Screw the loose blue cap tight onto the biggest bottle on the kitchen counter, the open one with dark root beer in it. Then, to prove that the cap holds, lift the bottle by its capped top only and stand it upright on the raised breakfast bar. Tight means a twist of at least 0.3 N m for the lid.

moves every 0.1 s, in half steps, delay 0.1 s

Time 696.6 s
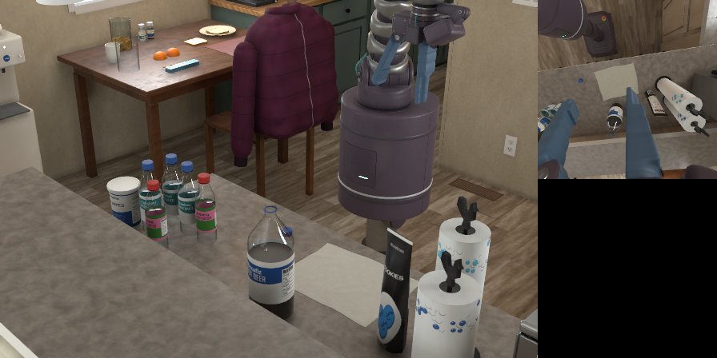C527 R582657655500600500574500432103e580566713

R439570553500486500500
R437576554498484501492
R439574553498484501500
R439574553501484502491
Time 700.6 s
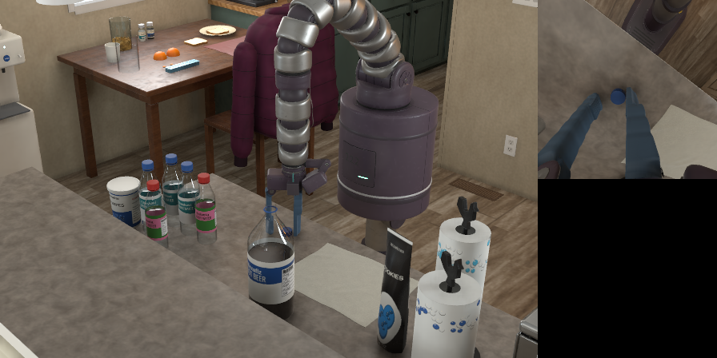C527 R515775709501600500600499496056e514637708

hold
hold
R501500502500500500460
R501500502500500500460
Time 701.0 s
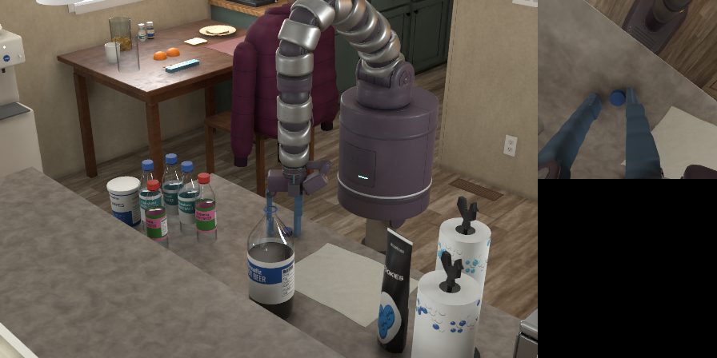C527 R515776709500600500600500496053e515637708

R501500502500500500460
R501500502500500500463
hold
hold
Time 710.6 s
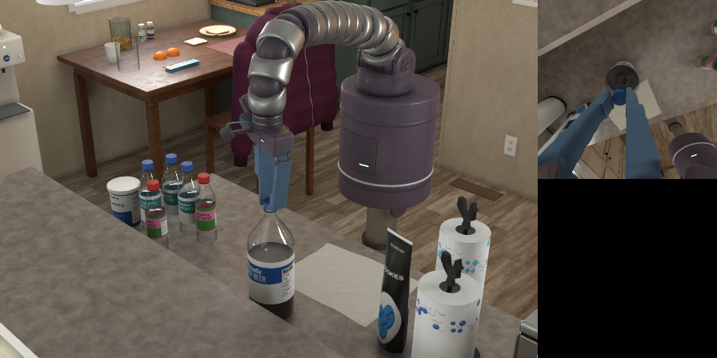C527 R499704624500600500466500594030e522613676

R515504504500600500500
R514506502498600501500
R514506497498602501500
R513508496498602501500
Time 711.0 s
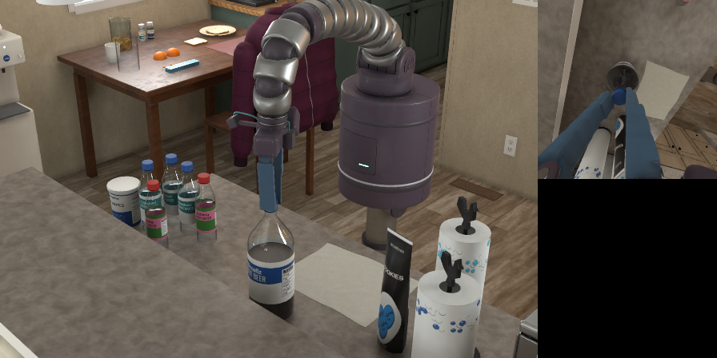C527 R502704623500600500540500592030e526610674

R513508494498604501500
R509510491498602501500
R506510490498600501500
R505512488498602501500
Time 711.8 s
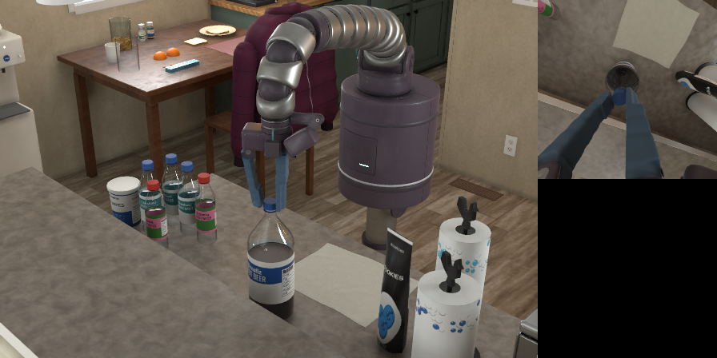C527 R503704618501600500593500463030e530616669

R494516492500600500500
R490516494500602500500e488534490
R489518496501602502500e483520497
R487518500500600500500e482520500
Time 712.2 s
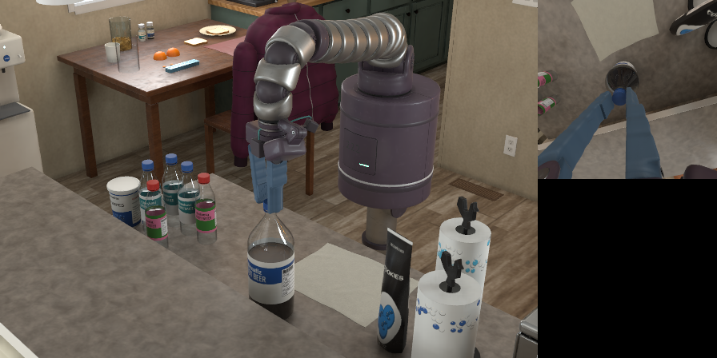C527 R501704616500600500542500409030e529622667

R489518501500588500500e486516503
R494518501500572500500e491514500
R495518503500556500500e494508501
R496518502501542502500e494502501
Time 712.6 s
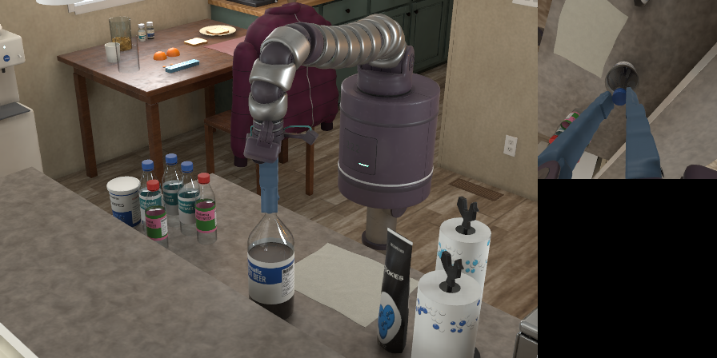C527 R499704616500600500487500401030e527625667

R497518504500538500500e496502502
R497518504500538500500e500504500
R497518504500538500500e498502501
R497518504500538500500e495496503
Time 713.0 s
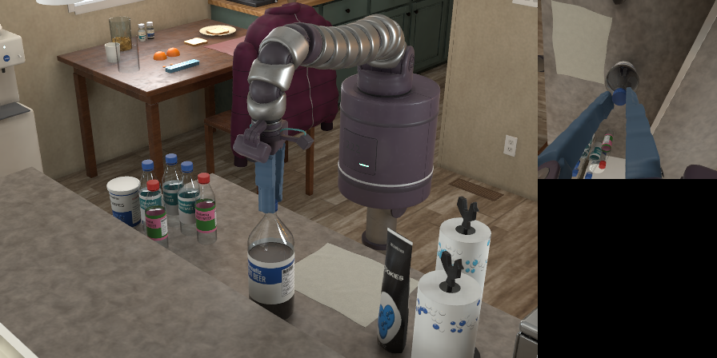C527 R498704616500600499462499408030e526625667

R496518506501540502500e496498500
R496518506500540500500
R495518507500540500500
R496518506500540500500
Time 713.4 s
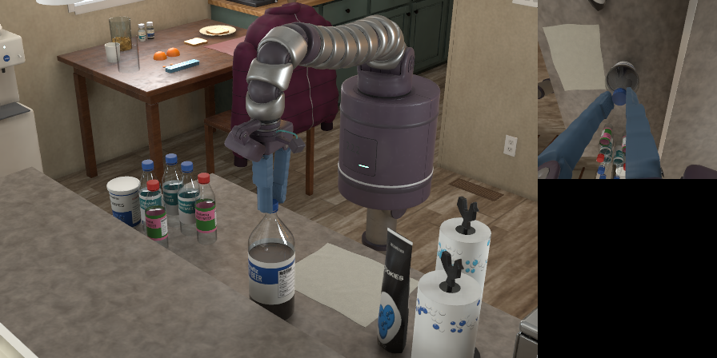C527 R497704617500600499441500420030e525625668

R497518508500540500500e504492498
R497518508501538502500e498488501
R499518507503526501500e497494504
Re495500503
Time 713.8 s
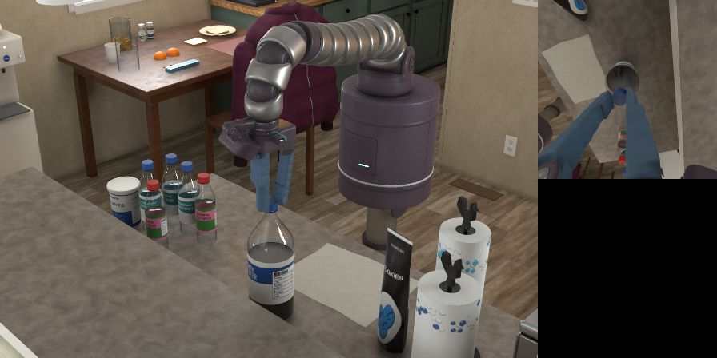C527 R497704618500600500421500438030e525624668

R502518504
R502518504500502500500
hold
hold
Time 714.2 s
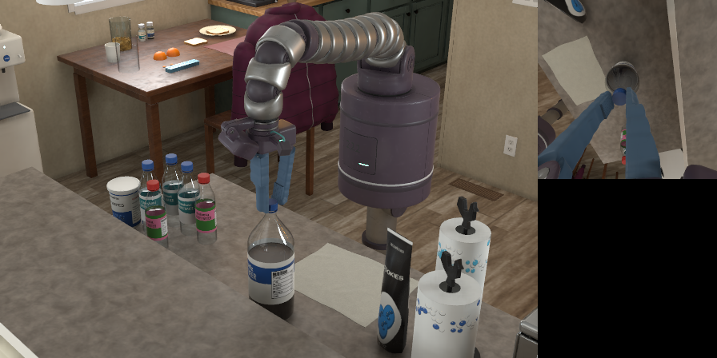C527 R497704618500600499421499439030e524622668

R501518506500518500500
R499518507500530500500
R501518506502524499500
hold
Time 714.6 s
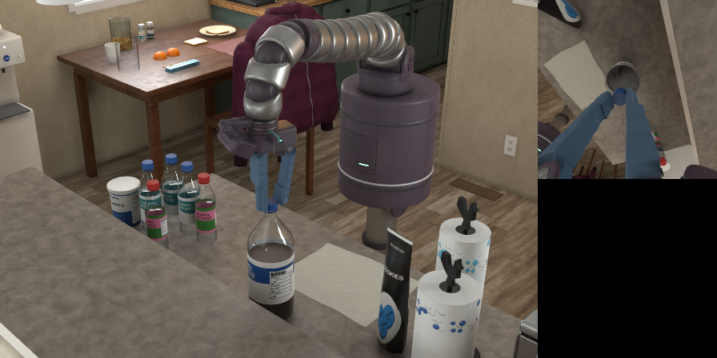C527 R496704618500600499414500450030e524622669

hold
R503518505
R503514505
R503504505
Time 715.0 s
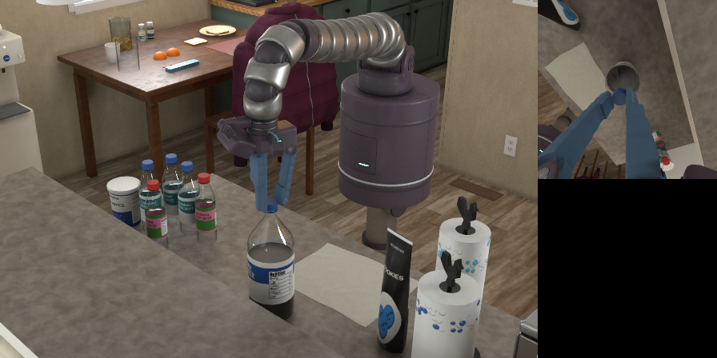C527 R496704618500600499413500450030e524622669

R500498504503502501518
hold
R497498504496500497500
R498494501485500492500e489466523
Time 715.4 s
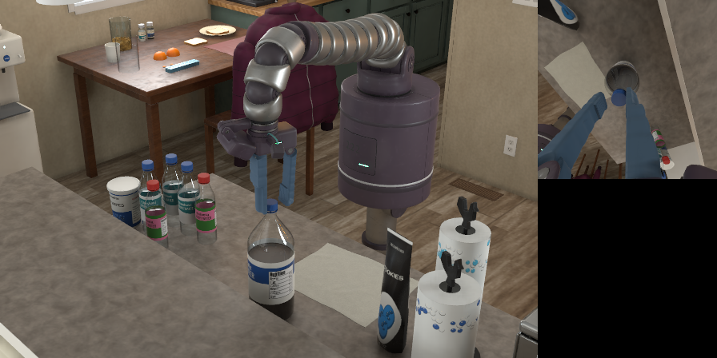C527 R496705618501600499413500451048e524621669

R498496501479500488500
R505500497472500485500e478464545
R506500495462500479500
R511500490453498472500
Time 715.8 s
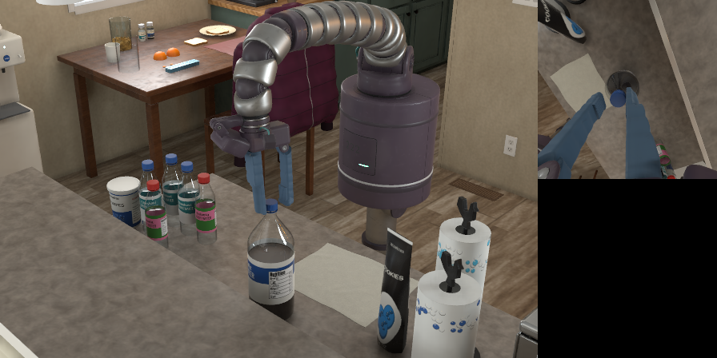C527 R496706616512597479413500451048e519613680

R509496491446498469500
R509492487443498466500
R511490486443500466500
R511490486443500466500
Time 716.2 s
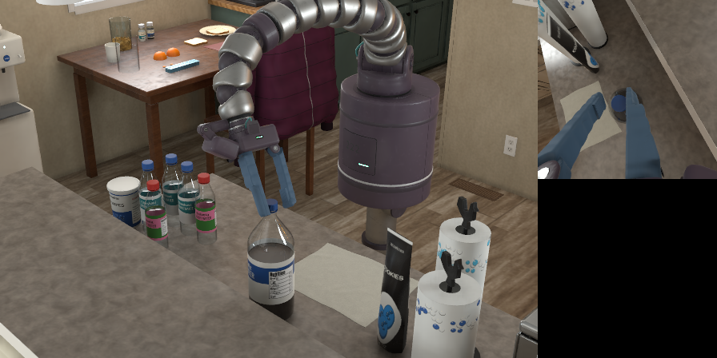C527 R498706613533576444413501450048e506617698

R511488486444498468500
R511488490451498473500
R510484493460500478500
R510486497470500484460e482558513
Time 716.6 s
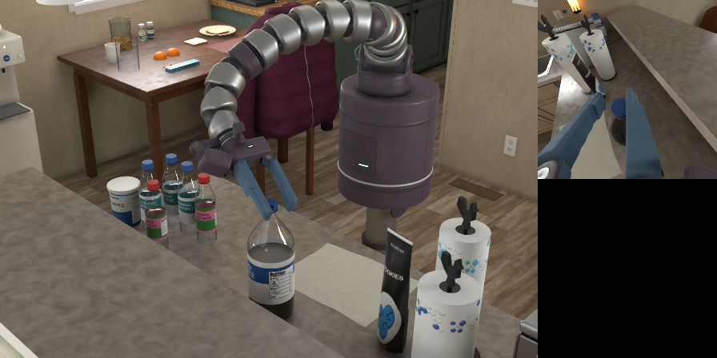C527 R500704611545545423413501450048e500635706

R504490500483500493460
R504494503495498498460
R504496503500498500469
hold
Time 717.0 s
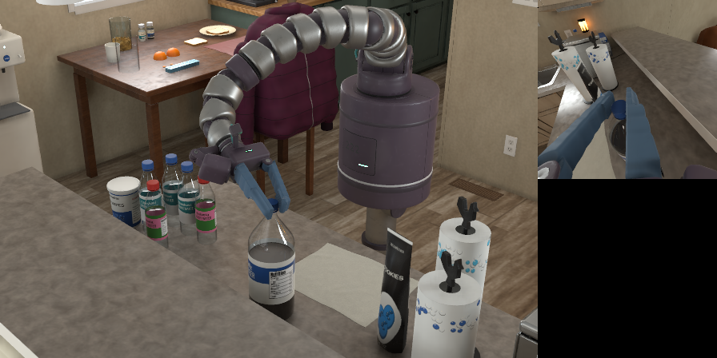C527 R501703611546538420414500450025e499639707

hold
hold
hold
R502486504
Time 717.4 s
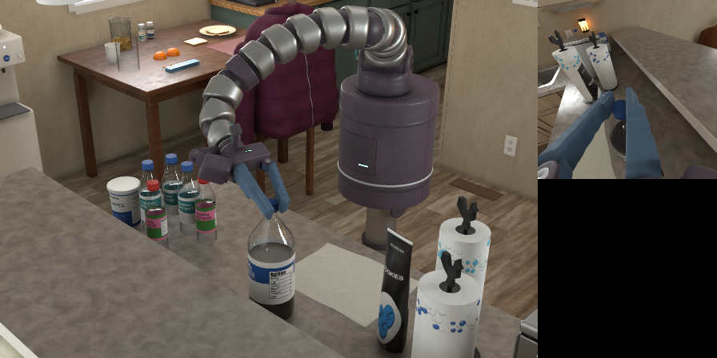C527 R501703611547538420414500450025e499639707

R502472504
R499452503
R495434503
R484418504502506499500
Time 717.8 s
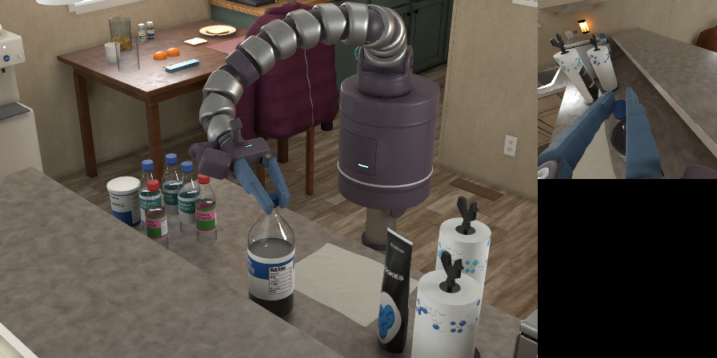C527 R500696610546538420414499450025e498633709

R472412503502514499500
R461406502502518499500
R450402498502520499500
R445398497500524500500
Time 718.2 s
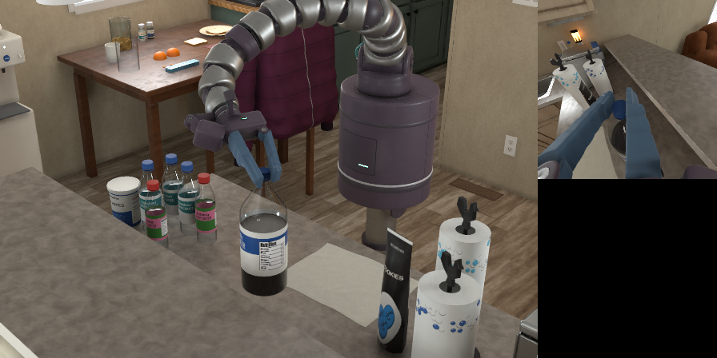C527 R492678610536538415408500462025e498619716

R444398495500526500500
R437398496500528500500
R428406496502528499500
R414416494502530499500
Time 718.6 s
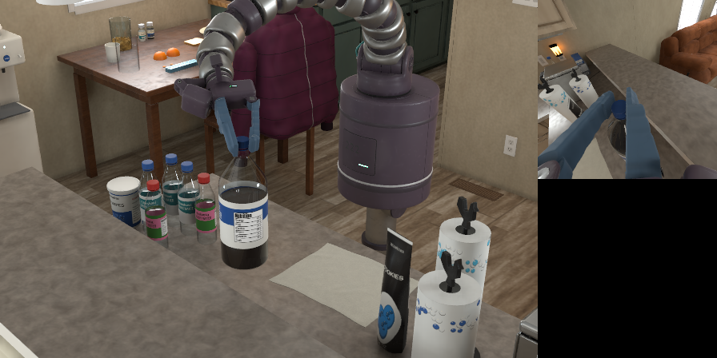C527 R478659608518538409402500481025e500606722

R409432492500530500500
R402450491499532498500
R394462490499534498500
R390476490499536498500
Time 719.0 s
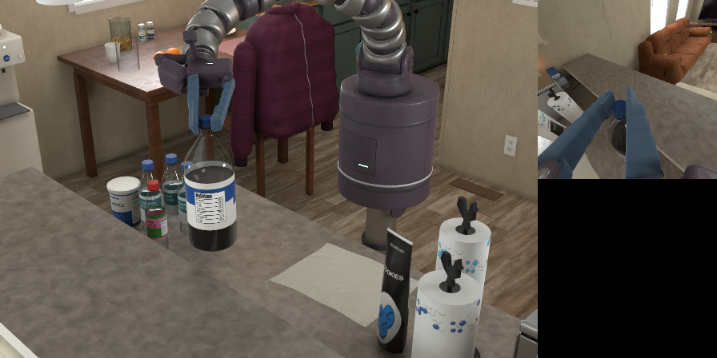C527 R456649605499538407400501502025e500602718

R387486489500534500500
R391494492499532498500
R395492492499532498500
R410494494498528501500
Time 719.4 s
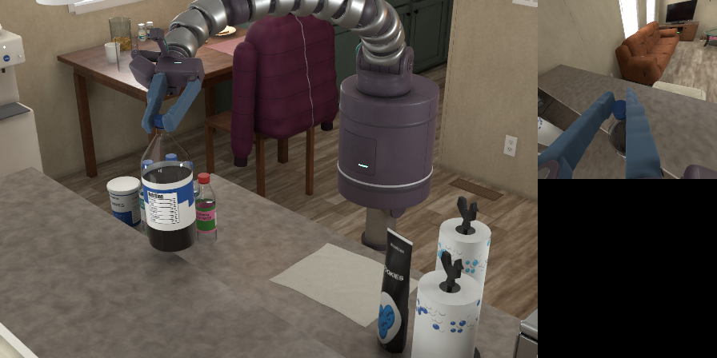C527 R436648603482538409402502521025e497607712

R424494496500524500500
R441498498499522498500
R457502499498518496500
R471508501498512496500
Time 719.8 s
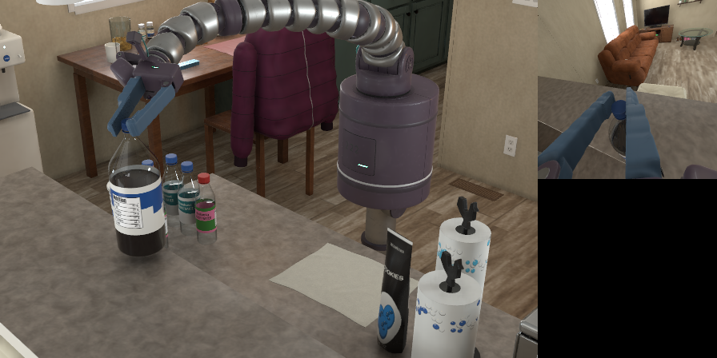C527 R419650601467538414407503537025e494615705

R479514504501506497500
R489516505503502496500
R498516505502502495500
R504518504
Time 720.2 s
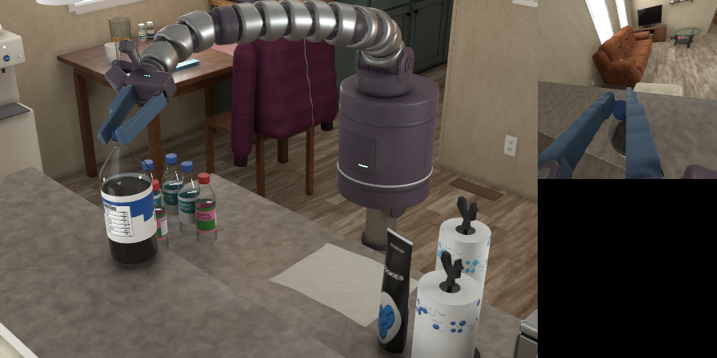C527 R415655601465539415408504540025e492619703

R504516504500500496500
R504508504502500495500
hold
hold
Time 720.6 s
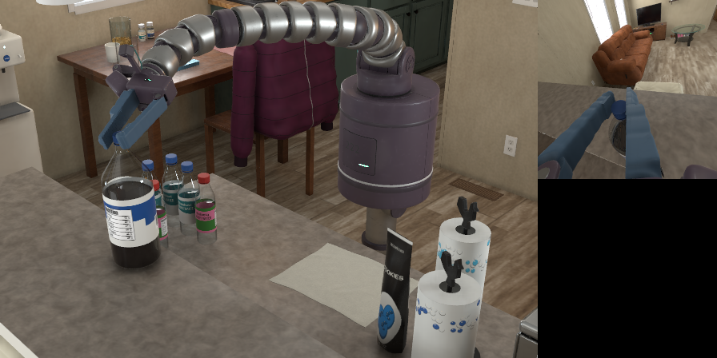C527 R416656601465539415408505540025e492620703

R502508504
hold
R499512503499500498510
R499506503499500498505
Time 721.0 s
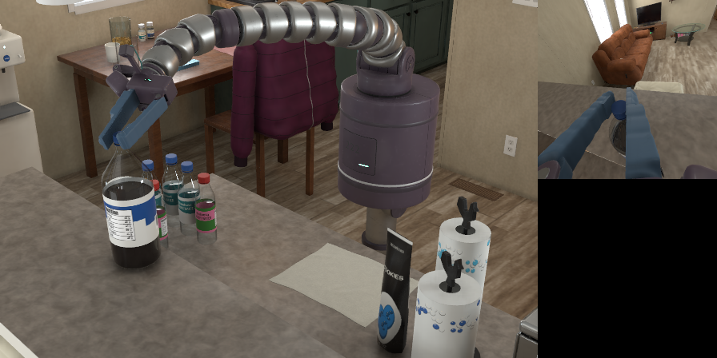C527 R416657601465539415408505540029e492621702

R499496503501500497526
R497488508
R494490514500500500533
R499490525
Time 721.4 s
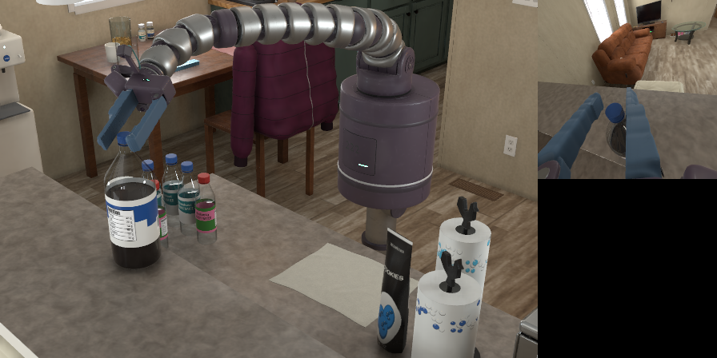C527 R414656602465540415409506540070e491621703

R506482539
R519472560
R527466576e520440562
R534466581
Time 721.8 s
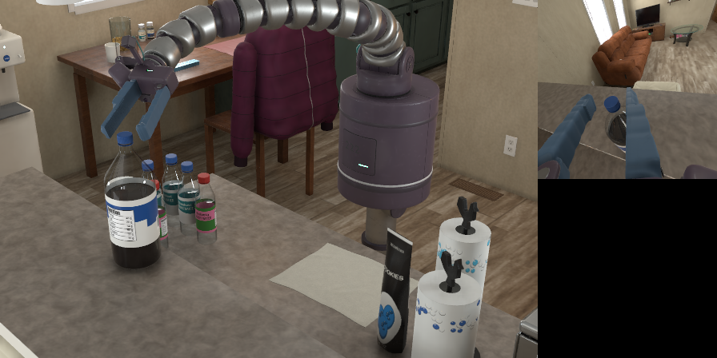C527 R417652613464538415409506541069e494611714

R536466580
R531468572
R524474557504496498500
R514482533
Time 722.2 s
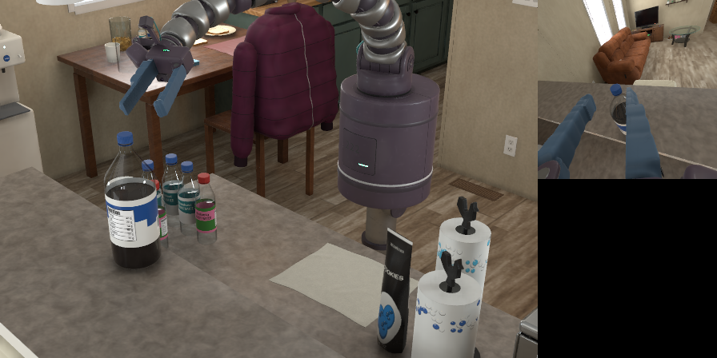C527 R424646628464538415409506541069e497599731

R505492515
R504496504
hold
hold
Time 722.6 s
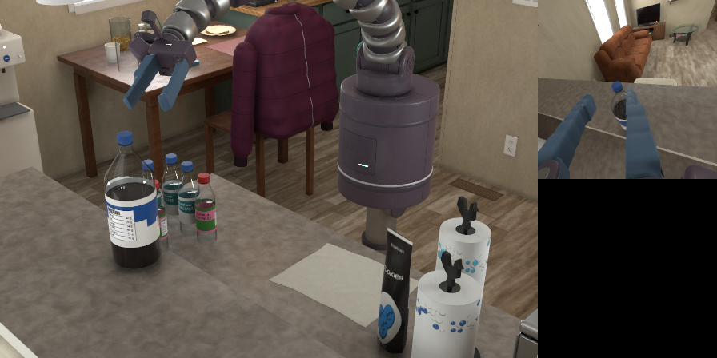C527 R424645630465539415409506540069e497598732

hold
hold
R506494499
hold
hold
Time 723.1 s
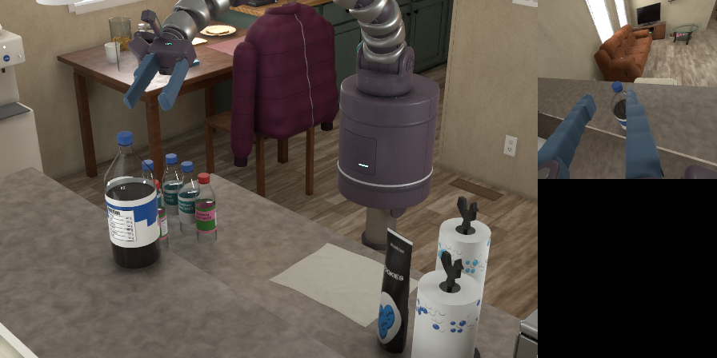C527 R424645630466539415408506540069e497597732

hold
hold
hold
hold
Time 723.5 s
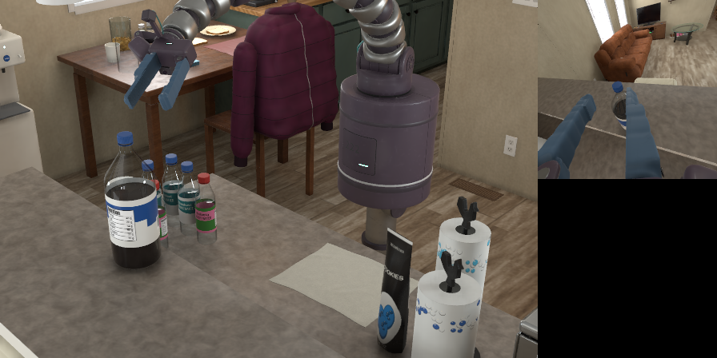C527 R424645630466540415408506540069e497597732

hold
hold
hold
hold
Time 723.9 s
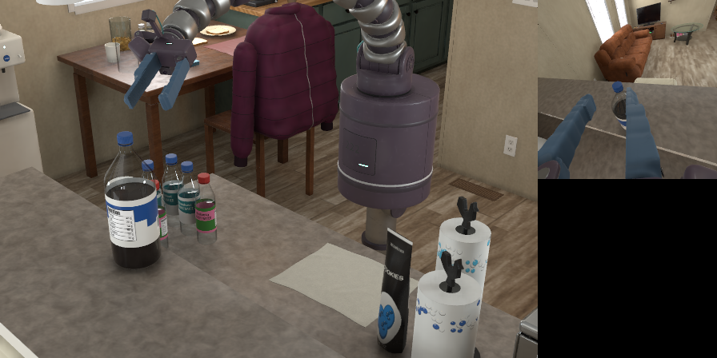C527 R424645630466539415408506540069e497597732

done
